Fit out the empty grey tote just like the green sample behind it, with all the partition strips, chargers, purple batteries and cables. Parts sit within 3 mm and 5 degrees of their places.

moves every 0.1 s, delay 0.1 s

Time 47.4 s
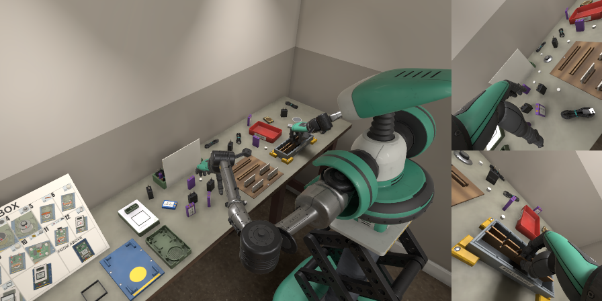C538 R586730559501598519430487570000t515540624i523553625m507553624r490543556l478541551e683657548 L490706462500600499546499411096t515512623i521394624m504394625r487393622l472396602e520657358

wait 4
Rt502509497i499495498m499496498
Rt500503499i500499499m500499499
Rt500499500i500501500m500501500
Rt500498500i500501500m500502500
Rt500498500i500502500m500503500
Rt500498500i500502500m500504500
Ri500502500
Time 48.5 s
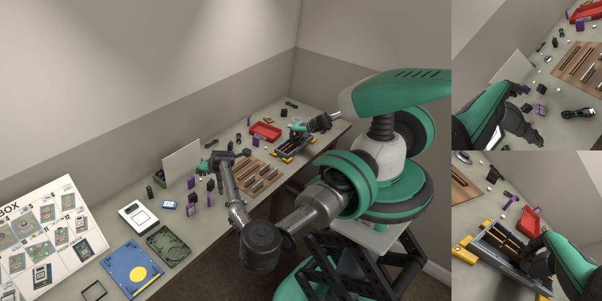C538 R587730559501598519430487570002t515537624i524555625m506554624r490543556l478541551e683657548 L489706462500600499546499411096t515512623i521394624m504394625r487393622l472396602e520657358

hold
R500498500m501504502
R500490500
R500482500
R500477499i500502500m500501500r500498502l500499501
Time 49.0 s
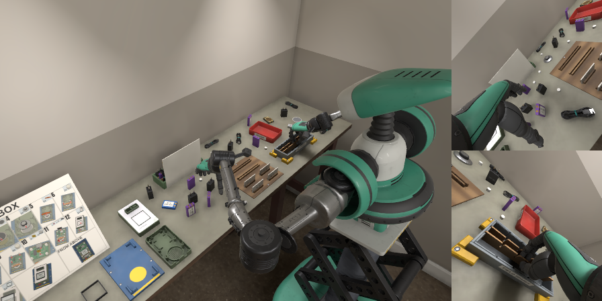C538 R587729559501598518430488570006t515536624i524556625m507558625r490543556l478541551e684656548 L489706462500600499546499411096t515512623i521394624m504394625r487393622l472396602e520657358

R501477499m499500500r500497504l500499503 L501500499
R501481500t500499500r500498507l501497504
R501486500r500500505l501499505
R500492499r500500503
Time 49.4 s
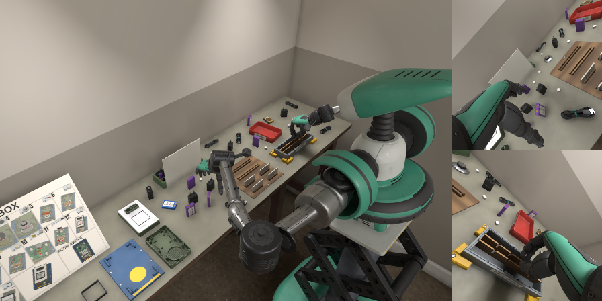C538 R587720559501598518430487570007t515536624i524558625m507559625r490540560l478540554e686654547 L490706462500600499546499411096t515512623i521394624m504394625r487393622l472396602e520657358

Rr500500502l500500503
Rr500500502
Rr500500502l500500502
Ri500501500
Rt500494502i500508502m499496497r500500501
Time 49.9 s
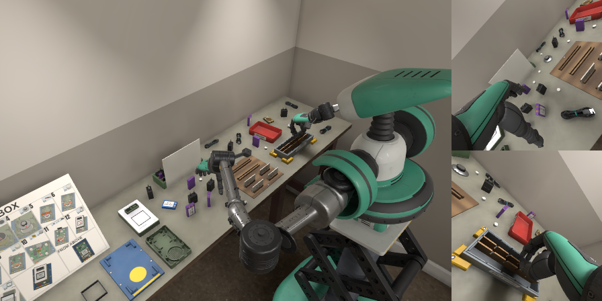C538 R587718559501598518430488570008t515535624i524558625m506559625r490541565l478539558e686653547 L490706462500600499546499411096t515512623i521394624m504394625r487393622l472396602e520657358

Rt500479503i499524503m499486483
Rt500463501i495537501m499483465
Rt500460498i495538497m499488459r500500501
Rt501471496m500499472l501500501
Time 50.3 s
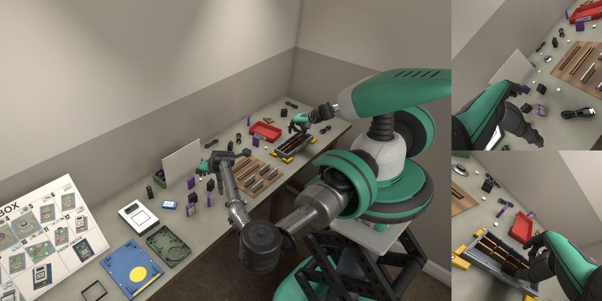C538 R587718559501598518430488570050t515503626i520594627m504541592r490541565l478539559e686653547 L489706462500600499546499411096t515512623i521394624m504394625r487393622l472396602e520657358

Ri495511496m501503482
Rm501502492
hold
hold
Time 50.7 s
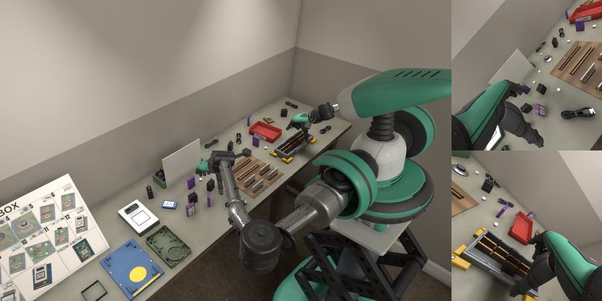C538 R587718559501598518430488570069t516489623i516602625m506544575r490541566l479539560e686653547 L489706462500600499546499411096t515512623i521394624m504394625r487393622l472396602e520657358

R496493493499500500500t499504501i499500500
R489488485t499511501i499494500
R479491475498500500500t500516501i500489500
R469497466497500500500t500514501i500489500e458491511
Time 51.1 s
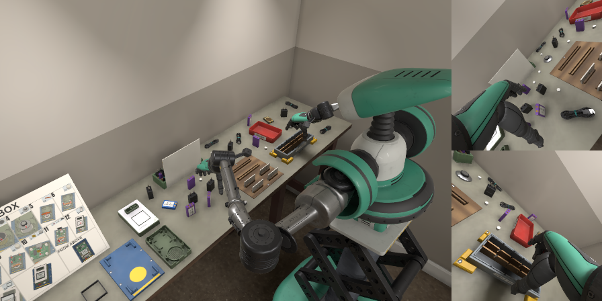C538 R583715555501599517430488571060t515495624i515597626m506543574r490541566l479539560e684652547 L490706462500600499546499411096t515512623i521394624m504394625r487393622l472396602e520657358

R462501460495499500500t500512500i500490500e446491509
R459502457494499500500t500513500i500488500
R459502455494499500500t500512500i500489500
R460502456494499500500t500511500i500489500
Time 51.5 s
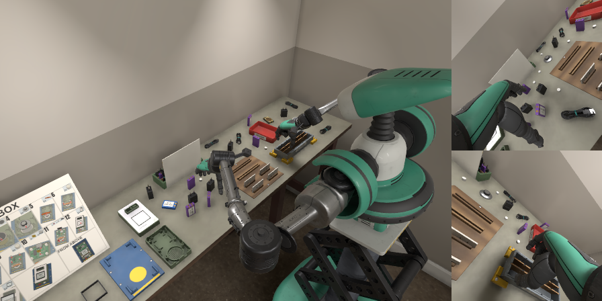C538 R564715535501600508429495570033t515514625i515580626m506543574r490541566l479539560e656649551 L489706462500600499546499411096t515512623i521394624m504394625r487393622l472396602e520657358

R462501459495500501500t500509500i500488500
R466501463495500501500t500508500i500487500
R472503469t500509500i500487500
R478506476498499501500t500510500i500494500
